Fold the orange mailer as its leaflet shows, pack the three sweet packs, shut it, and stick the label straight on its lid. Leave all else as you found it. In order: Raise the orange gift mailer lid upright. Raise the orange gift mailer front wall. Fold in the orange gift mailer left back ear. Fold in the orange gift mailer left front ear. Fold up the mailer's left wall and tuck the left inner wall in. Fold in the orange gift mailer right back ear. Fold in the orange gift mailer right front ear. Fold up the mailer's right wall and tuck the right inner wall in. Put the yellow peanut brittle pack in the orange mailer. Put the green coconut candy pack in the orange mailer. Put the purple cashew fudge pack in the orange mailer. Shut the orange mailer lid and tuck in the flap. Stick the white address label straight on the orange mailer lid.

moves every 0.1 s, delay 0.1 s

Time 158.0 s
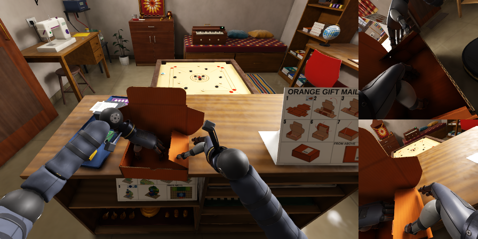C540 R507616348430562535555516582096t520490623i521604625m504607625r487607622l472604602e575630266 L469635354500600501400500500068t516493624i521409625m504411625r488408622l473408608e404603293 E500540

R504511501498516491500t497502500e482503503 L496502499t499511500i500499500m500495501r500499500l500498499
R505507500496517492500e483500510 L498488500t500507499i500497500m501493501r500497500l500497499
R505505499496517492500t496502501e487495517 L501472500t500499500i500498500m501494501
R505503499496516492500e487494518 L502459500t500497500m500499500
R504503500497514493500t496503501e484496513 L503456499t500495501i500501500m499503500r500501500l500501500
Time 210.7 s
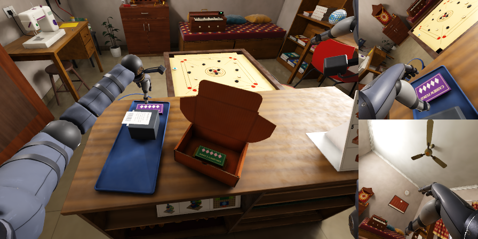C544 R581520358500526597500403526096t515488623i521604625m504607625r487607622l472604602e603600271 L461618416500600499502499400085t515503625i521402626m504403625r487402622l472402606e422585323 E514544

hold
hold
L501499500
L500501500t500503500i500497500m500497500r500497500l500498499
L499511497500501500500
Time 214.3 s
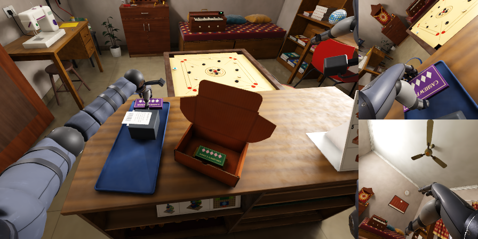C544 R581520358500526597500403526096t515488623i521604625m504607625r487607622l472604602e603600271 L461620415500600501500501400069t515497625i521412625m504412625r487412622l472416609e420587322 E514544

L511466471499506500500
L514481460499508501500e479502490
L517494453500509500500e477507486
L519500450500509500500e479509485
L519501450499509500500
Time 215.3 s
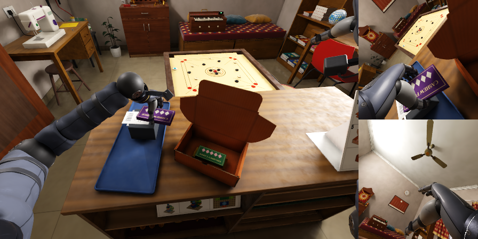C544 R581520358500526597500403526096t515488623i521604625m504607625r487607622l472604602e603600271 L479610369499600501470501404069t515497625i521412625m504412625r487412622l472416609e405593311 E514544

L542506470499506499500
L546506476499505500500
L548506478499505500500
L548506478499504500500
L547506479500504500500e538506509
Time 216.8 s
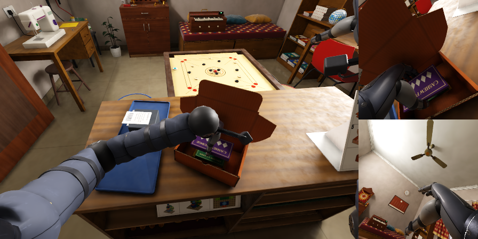C544 R581520358500526597500403526096t515488623i521604625m504607625r487607622l472604602e603600271 L529618342500600500454500411069t515497625i521412625m504412625r487412622l472416609e443601318 E514544

L502519501
L501521502
L501519501
L501517500
L500515499t499491500i500505500m501503500
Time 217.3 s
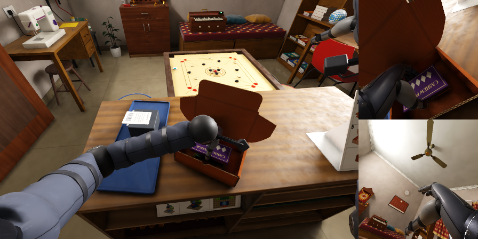C544 R581520358500526597500403526096t515488623i521604625m504607625r487607622l472604602e603600271 L530628343500600500454500411069t515497625i521412625m504412625r487412622l472416609e441605315 E514544

L499509500t500497500i500502500m500501500r500501500
Lt500501500i500499500m500499500r500499500l500499500
L500499500t500502500i500498500m500498500r500497500l500497500
Lt500502500i500496500m500496500r500496500l501498500
Lt500503500i500496500m500496500r500495500l500496500
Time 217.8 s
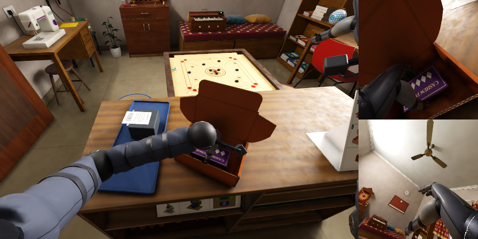C544 R581520358500526597500403526096t515488623i521604625m504607625r487607622l472604602e603600271 L530631343500600500454500411074t515499624i521410625m504410625r487410622l472413609e441606314 E514544

Lt500505500i500492500m500493500r500492500l500488496
Li500494500m500494500
Lt500502500
Ll500499500
hold
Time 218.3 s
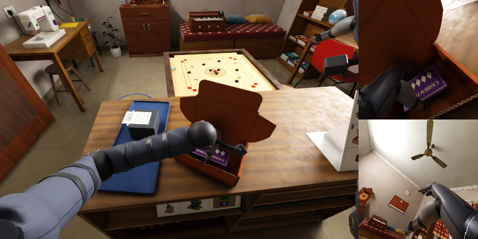C544 R581520358500526597500403526096t515488623i521604625m504607625r487607622l472604602e603600271 L530630343500600500454500411087t515505624i521402625m504402625r487402622l473401605e441606314 E514544

Ll499500500
hold
Ll500499500
hold
R500503499 L500497500
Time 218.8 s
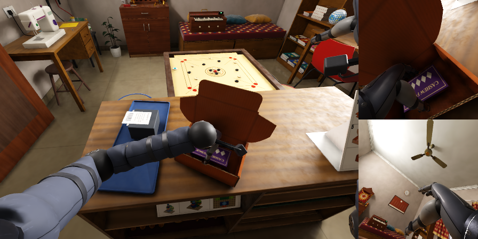C544 R581520358500526597500403526096t515488623i521604625m504607625r487607622l472604602e603600271 L530630343500600500454500411087t515505624i521402625m504402625r487402622l472402605e441606314 E514544

R500516496497498500500 L500482500
R501531492495497499500 L500465500501500500500m500499500e506484512
R503542489493496499500 L499453499503502499500
R503548487492495499500 L498450497504504497500t500502500i500498500m500498500r500498500l500497499
R502549487492494499500 L494457496507507495500
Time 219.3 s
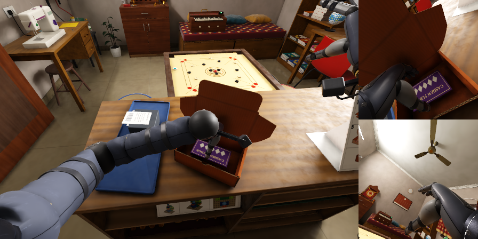C544 R581535354495534594497406534096t515488623i521604625m504607625r487607622l472604602e607607257 L529614343502600503452503412088t515505624i521402625m504401625r487401622l473403606e442599319 E514544

R501549488492495499500 L491466495511511493500t500503500i500497500m500497500r500497500l500497498
R500549488491495499500 L491472495512512492500
R501549488491495499500 L491474495512512492500t500502500i500498500m500497500r500497500l499497499
R502549488492495499500 L491475495513512492500l500500501
R502549488492494499500 L491474495513511492500t500502499i500498499m500497500r500497500l500499500
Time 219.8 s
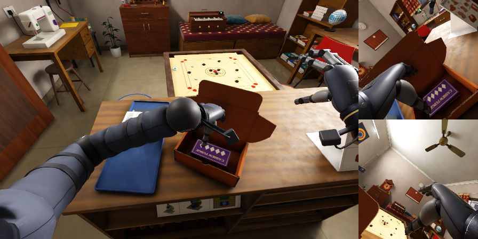C544 R582563347487548587492412547096t515488623i521604625m504607625r487607622l472604602e614611233 L526597341518596521437528427096t515509624i521397625m504397625r487397622l472398603e430597319 E514544

R502549488491494499500 L491474495512511492500l500499499e471494496
R502548488491495499500 L492474496512512492500t500503499i500497499m500497500r500497500l500496498
R501541490493496499500 L495472502512511491500
R501531493495497499500 L499471509512509491500
R501517496497498499500 L505475516509506493500
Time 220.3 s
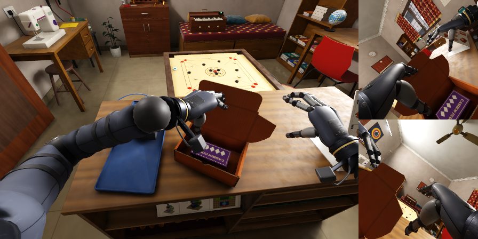C544 R582588341481560578485420558096t515488623i521604625m504607625r487607622l472604602e620605218 L523581341539584537431553451096t515512623i521395625m504394625r487393622l472396603e417594317 E514544

R500506499 L510481520505502495500
L508490513502500497500
L503497504
L499499500
hold
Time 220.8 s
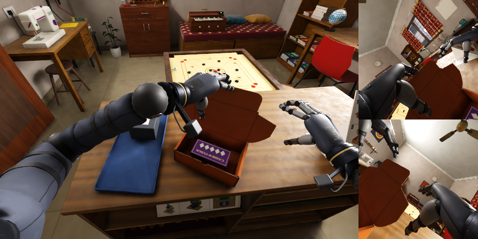C544 R582591340480561576484421559096t515488623i521604625m504607625r487607622l472604602e620604217 L526574347545579542433561457096t515512623i521394624m504394625r487393622l472396602e419593318 E514544

hold
hold
Le505507498
Le515521493
Le524531488
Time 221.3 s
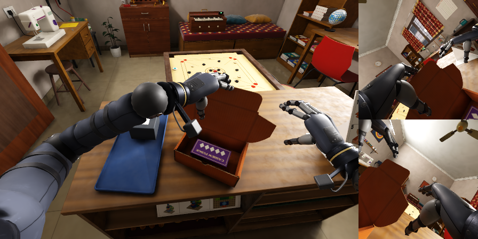C544 R582591340480561576484421559096t515488623i521604625m504607625r487607622l472604602e620604217 L526574347545579542433561457096t515512623i521394624m504394625r487393622l472396602e421597317 E514544

L501500500e529534485
Le532532483
Le535530482
Le537527480
Le539524479
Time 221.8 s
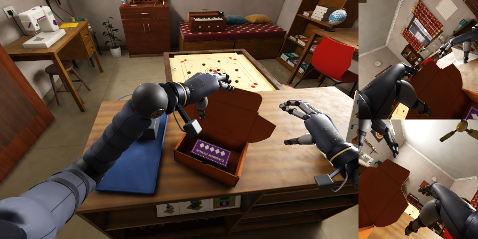C544 R582591340480561576484421559096t515488623i521604625m504607625r487607622l472604602e620604217 L526574347545579541433561457096t515512623i521394624m504394625r487393622l472396602e439613307 E514544

Le541521478
Le539516479
L500500500
Le507503496
hold
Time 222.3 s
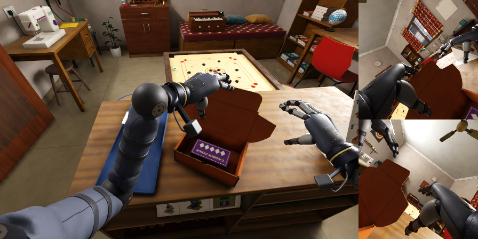C544 R582591340480561576484421559096t515488623i521604625m504607625r487607622l472604602e620604217 L526574347545579542433561457096t515512623i521394624m504394625r487393622l472396602e454620299 E514544

hold
hold
L507501513e490493510
L514502528501500499500e482486520
L516503536e482482523
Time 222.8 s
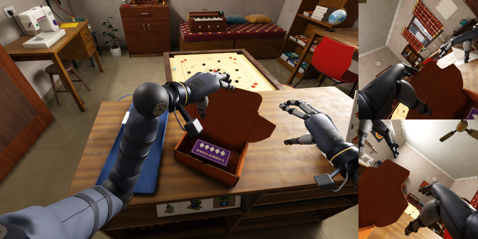C544 R582591340480561576484421559096t515488623i521604625m504607625r487607622l472604602e620604217 L528574351545579542433561457096t515512623i521394624m504394625r487393622l472396602e450617304 E514544

L517504536501500499500e491483519
L516507532
L514511527501500498500
L512513523
R500500500 L509515520501500499500
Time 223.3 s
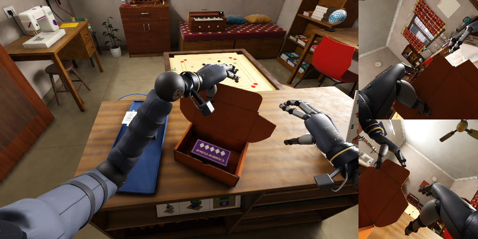C544 R582591340480561576484421559096t515488623i521604625m504607625r487607622l472604602e620604217 L537578368547577543434563458096t515512623i521394624m504394625r487393622l472396602e450612309 E514544

L505516512
L502516504501500499500
L500512498504500496500
L498506494508500492500
L497503491510500489500
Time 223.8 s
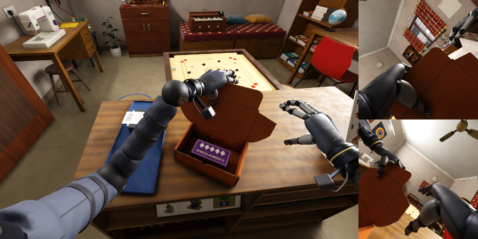C544 R582591340480561576484421559096t515488623i521604625m504607625r487607622l472604602e620604217 L539585372550573547437568461096t515513623i521394624m504394625r487393622l472396602e448617304 E514544

L497504489511500487500
L496508487512500487500
L494514484512500488500t501496501
L493522484509500491500i500503502
L494530486506500494500t501495502i500505502
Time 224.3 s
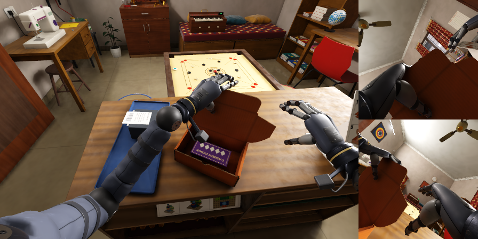C544 R582591340480561577484421559096t515488623i521604625m504607625r487607622l472604602e620604218 L536585365564548560455587478096t515513622i521390622m504394625r487393622l472396602e441627290 E514544

L497538493504500496500t500499501i500507503
L499531497503501496500t500501500
L498507496500501499500i500504502
L496485492497500503500
L491477485495500505500
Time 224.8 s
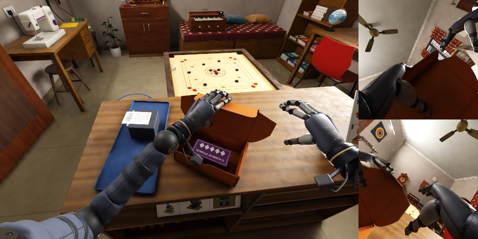C544 R582591340480561576484421559096t515488623i521604625m504607625r487607622l472604602e620604217 L534593359566543561459589481096t515512623i521396625m504394625r487393622l472396602e437630282 E514544

L487481480494500506500
L487487480494500506500i500498499
L489494482495500505500i500496499
L491505483497501504500i500495498
L491515484498501503500i500494498
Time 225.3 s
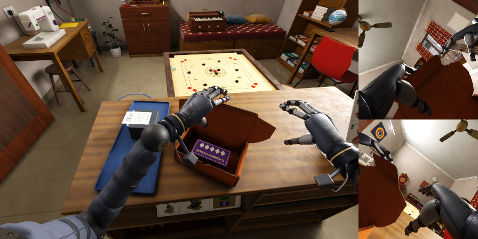C544 R582591340480561576484421559096t515488623i521604625m504607625r487607622l472604602e620604217 L528587349561556556450582472096t515512623i521398625m504394625r487393622l472396602e436631279 E514544

L493522486498500502500
L495525490i501496499e491506477
L499526497
L503527506
L507527514i501504502
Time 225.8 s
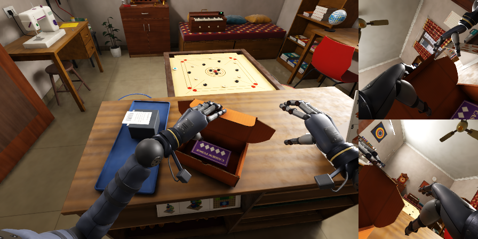C544 R582591340480561576484421559096t515488623i521604625m504607625r487607622l472604602e620604217 L525598345560557556449581472096t515512623i521388622m504390624r487393622l472396602e431633270 E514544

L510526519i501506503m501506502r501502500
L512521522i500507503m501509502
L510516519m501513503r501507502
L500502500498500502500m500513502r501506502
L488490478i500499500m500512502
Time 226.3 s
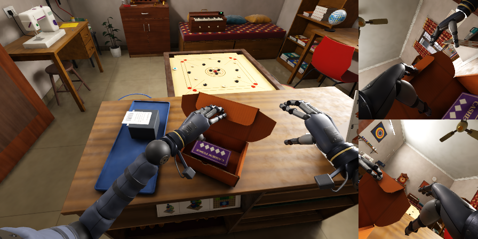C544 R582591340480561576484421559096t515488623i521604625m504607625r487607622l472604602e620604217 L528606351560558555448581471096t515512623i521397625m504392625r488394622l472396602e431632273 E514544

L480481466i500497499m500509501r500501500
L475478468499501500500r499498500
L468482492497503499500m500503501
L462488519496505498500m500501501
L461490535496506497500m499498500e443464534
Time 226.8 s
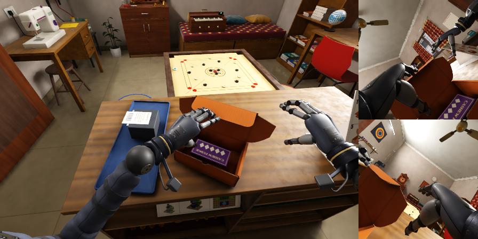C544 R582591340480561577484421559096t515488623i521604625m504607625r487607622l472604602e620604217 L515597342562559552448580471096t515512623i521394624m504399626r487393622l472396602e414628272 E514544

L463491538496505497500m499498500e445456533
L470492533497504497500m499497499e452455529
L477495527498504498500m500497499e462456525
L480496526498503499500e473462520
L485496535498503499500m500498500e496482519
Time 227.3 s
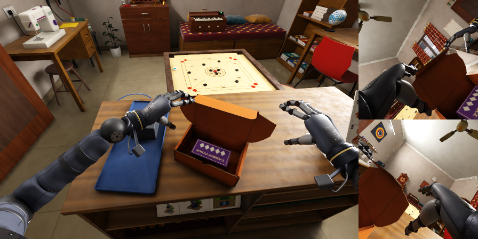C544 R582591340480561576484421559096t515488623i521604625m504607625r487607622l472604602e620604217 L498594360569559542449581471096t515512623i521394624m504395625r487393622l472396602e391604287 E514544

L493495546499504498500e522505523
R498501508501502501500 L503495551500505498500e538513528
R496502519503506501500 L511496550500504499500
R494502523503507501500 L518497539500502499500
R492501521503506500500 L523500525
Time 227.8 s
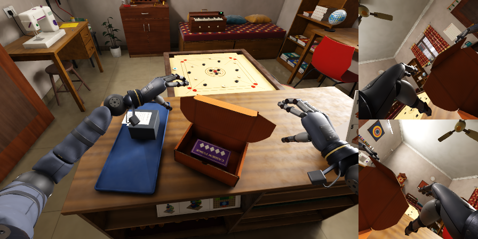C544 R581591345484559579488419558096t515488623i521604625m504607625r487607622l472604602e611614224 L499591384573558537449582474096t515512623i521394624m504394625r487393622l472396602e409607302 E514544

R495500513502504500500 L518501512501500500500
L508500503
R500500500500501500500
hold
hold
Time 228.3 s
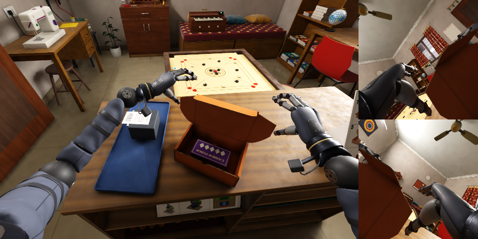C544 R580592350488558581491418557096t515488623i521604625m504607625r487607622l472604602e606619228 L506591388573557537449582474096t515512623i521394624m504394625r487393622l472396602e414608305 E514544

hold
Le503503500
Le510509498
Le516512496
Le517511496
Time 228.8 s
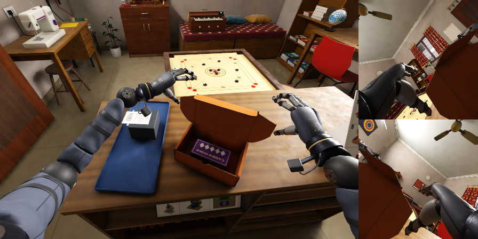C544 R580591350488558581491418557096t515488623i521604625m504607625r487607622l472604602e606618228 L506591388573557537449582474096t515512623i521394624m504394625r487393622l472396602e418610304 E514544

R500500499
hold
hold
hold
hold
R490500503500503500500 L508500493500496500500
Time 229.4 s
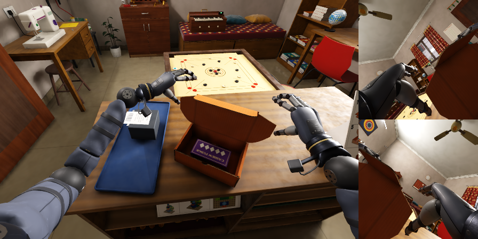C544 R580592350488558581491418557096t515488623i521604625m504607625r487607622l472604602e606619228 L506592388573557537449582474096t515512623i521394624m504394625r487393622l472396602e420612303 E514544

R481500504500507500500 L514500486499492501500
R483499500501512500500 L509500485500487500500e494508487
R488500495501516500500 L503500486500484499500e508520480
R488501493500518501500t511503503 L504500485500483499500t507497502e527531473
R486501494500518502500t515505503e431519507 L506501485500483499500t510496502
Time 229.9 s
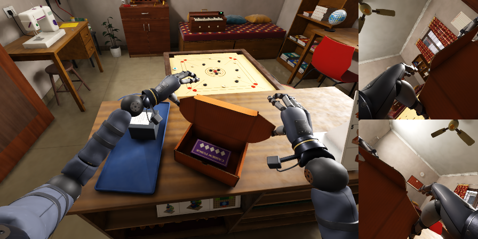C544 R574591349507557582503418557096t504485621i521604625m504607625r487607622l472604602e579633233 L508591382562558554455582463096t507515621i521394624m504394625r487393622l472396602e422620295 E514544

R480502496499515502500t517505504e445511506 L508502483499485500500t512495503
R477502497498510501500t516504503e463505505 L509503482497490501500t511496502
R479501500497500501500t512503502e497500506 L511503484496499502500t509498501
R482501502495491502500e529494508 L512503487495508503500
R486502503493487502500t504502501e542489510 L512503491495513505500t504500500
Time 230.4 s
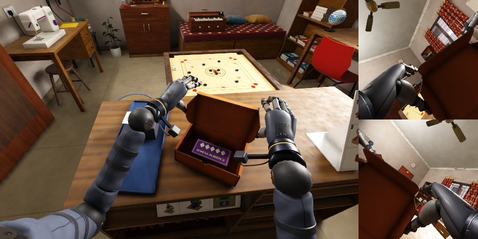C544 R565591347515561578511421560096t520489623i521604625m504607625r487607622l472604602e570634237 L512591374554561558458579456096t518510624i521394624m504394625r487393622l472396602e434627287 E514544

R490501504492485501500t502501501e543486511 L510502494495516506500t504501500
R491501503492483500500t500501501 L507501495495517505500t503501500
R492501503493483500500t499501501 L506501496495516505500t501500500
R493500502493484500500 L507501496496516506500t500499500
R493501502493484500500t499502501 L507502496496516507500t499499500
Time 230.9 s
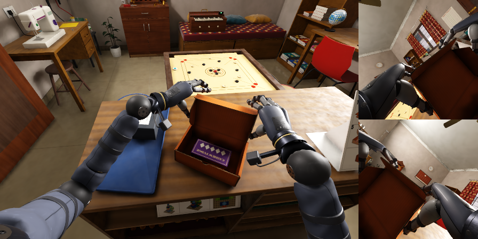C544 R558593349492572569491430571096t518488623i521604625m504607625r487607622l472604602e593625242 L517593370560572535437569465096t518512623i521394624m504394625r487393622l472396602e423615301 E514544

R493502502492483499500 L505502496496516507500
R493502501492483498500t500502501 L504502495497516506500
R493503499493484498500 L504502493498517506500t501499501
R491505496495484499500 L503504490498517506500
R489508490497483499500 L498507486499517503500t501497501
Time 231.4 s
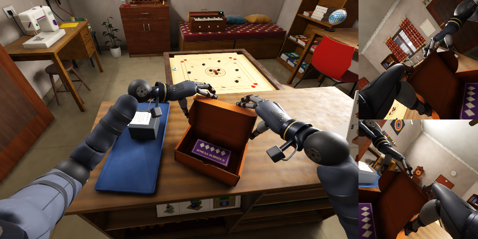C544 R553595348475581552464442573096t516487623i520606624m504607625r487607622l472604602e608613247 L519595365557582510419558487096t516515622i521393624m504394625r487393622l472396602e424607310 E514544

R488511485499482500500t500503501 L495511482499517501500
R488513484499482500500 L494513482499517500500i500502501
R489514486499482500500 L495513483500517500500t501495502
R490514487499482500500t500504501 L495514484500518500500t500495502
R491515486500482500500i501499500 L495515485500518501500i500502501
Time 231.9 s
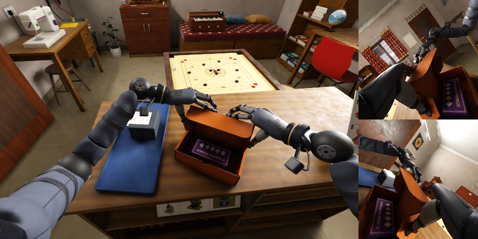C544 R547602340459582540441443557096t516487623i521606624m504607625r487607622l472604602e614608243 L516601355557582491419558514096t516514623i521394624m504394625r487393622l472396602e425607310 E514544

R491517486500482500500t500504501i501500500 L494517486500518501500i501502501
R491519487500482500500 L495519486500518500500t500495501
R493516489500482501500i502501500 L495516488500517500500
R494512490500484500500 L496512490500515500500
R496506494500490500500 L498506494500510500500
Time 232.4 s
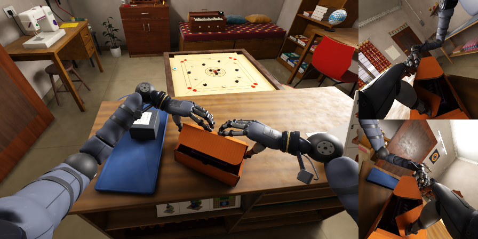C544 R543609333449582526427442537096t516487623i521606624m504607625r487607622l472604602e612609244 L513609348552582475427558537096t516512623i521395624m504394625r487393622l472396602e429606312 E514544

Rt499504501
Lt498496501
Rt498504501
L500500500
Li501500500
Rt498504501 Lt498495501
Rt498505501
